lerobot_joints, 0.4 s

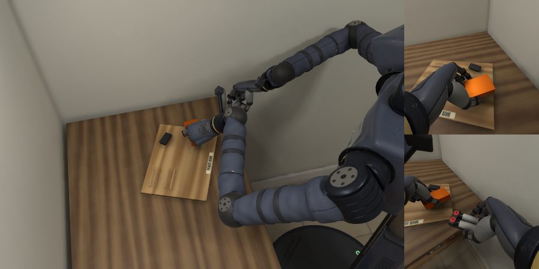R joints 61 50 -81 116 31 -58 96, 536 -114 92, 8 42 -91, 98 -18 1, 25, tips 16 19 124, 15 73 125, 6 45 63, -11 43 56, -22 42 51. L joints 49 15 -68 90 5 -88 123, 620 34 58, 39 -32 -87, -63 -77 0, 29, tips 15 -16 124, 15 -74 125, 6 -45 63, -10 -42 57, -22 -42 51. Torso joints 750. Base. Camera 99 791 1192, 34 -53 -78, -85 -53 -1
{"right_j1.pos": 61.0, "right_j2.pos": 49.7, "right_j3.pos": -81.4, "right_j4.pos": 116.2, "right_j5.pos": 30.7, "right_j6.pos": -58.4, "right_j7.pos": 96.4, "right_grip.pos": 26, "right_thumb_x.pos": 15.5, "right_thumb_y.pos": 19.0, "right_thumb_z.pos": 124.2, "right_index_x.pos": 15.1, "right_index_y.pos": 72.9, "right_index_z.pos": 125.4, "right_middle_x.pos": 6.2, "right_middle_y.pos": 44.8, "right_middle_z.pos": 63.0, "right_ring_x.pos": -10.5, "right_ring_y.pos": 42.9, "right_ring_z.pos": 56.1, "right_little_x.pos": -22.0, "right_little_y.pos": 41.8, "right_little_z.pos": 51.0, "left_j1.pos": 49.0, "left_j2.pos": 15.4, "left_j3.pos": -67.8, "left_j4.pos": 89.9, "left_j5.pos": 4.8, "left_j6.pos": -88.4, "left_j7.pos": 122.6, "left_grip.pos": 30, "left_thumb_x.pos": 15.2, "left_thumb_y.pos": -15.8, "left_thumb_z.pos": 124.3, "left_index_x.pos": 15.0, "left_index_y.pos": -74.4, "left_index_z.pos": 125.3, "left_middle_x.pos": 6.3, "left_middle_y.pos": -44.7, "left_middle_z.pos": 63.1, "left_ring_x.pos": -9.8, "left_ring_y.pos": -41.7, "left_ring_z.pos": 56.7, "left_little_x.pos": -22.0, "left_little_y.pos": -41.7, "left_little_z.pos": 51.3, "t1.pos": 750.4, "forward.pos": 0.0, "left.pos": 0.0, "turn_left.pos": 0.0}

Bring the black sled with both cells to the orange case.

{"right_j1.pos": 62.3, "right_j2.pos": 40.5, "right_j3.pos": -83.7, "right_j4.pos": 100.0, "right_j5.pos": 32.8, "right_j6.pos": -52.2, "right_j7.pos": 89.9, "right_grip.pos": 10, "right_thumb_x.pos": 17.0, "right_thumb_y.pos": 39.1, "right_thumb_z.pos": 119.4, "right_index_x.pos": 17.9, "right_index_y.pos": 52.1, "right_index_z.pos": 120.3, "right_middle_x.pos": 6.2, "right_middle_y.pos": 44.5, "right_middle_z.pos": 63.1, "right_ring_x.pos": -10.7, "right_ring_y.pos": 43.2, "right_ring_z.pos": 56.0, "right_little_x.pos": -21.3, "right_little_y.pos": 41.0, "right_little_z.pos": 51.2, "left_j1.pos": 50.2, "left_j2.pos": 22.6, "left_j3.pos": -68.6, "left_j4.pos": 93.6, "left_j5.pos": 12.1, "left_j6.pos": -74.3, "left_j7.pos": 110.3, "left_grip.pos": 14, "left_thumb_x.pos": 16.8, "left_thumb_y.pos": -38.9, "left_thumb_z.pos": 119.8, "left_index_x.pos": 18.0, "left_index_y.pos": -51.9, "left_index_z.pos": 119.8, "left_middle_x.pos": 6.3, "left_middle_y.pos": -44.8, "left_middle_z.pos": 62.9, "left_ring_x.pos": -9.8, "left_ring_y.pos": -42.6, "left_ring_z.pos": 55.7, "left_little_x.pos": -21.7, "left_little_y.pos": -41.8, "left_little_z.pos": 51.0, "t1.pos": 749.4, "forward.pos": 0.0, "left.pos": 0.0, "turn_left.pos": 0.0}
